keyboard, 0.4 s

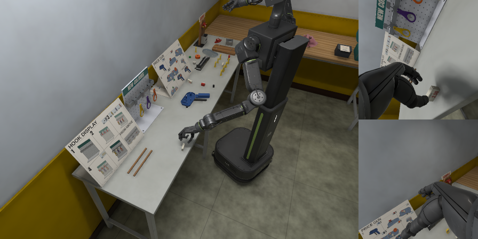R 328 601 1696, -79 54 -29, -30 7 95, 81, tips 13 -10 103, 18 89 104, 3 90 105, -11 90 102, -24 88 86. L 34 1096 931, -30 88 -35, 93 20 -31, 34, tips 12 -16 104, 20 -62 105, 6 -63 105, -8 -34 56, -17 -33 50. Base. Camera 1154, 0 70 71, 100 0 0

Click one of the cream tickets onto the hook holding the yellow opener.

L> a7 f25 s10 l1
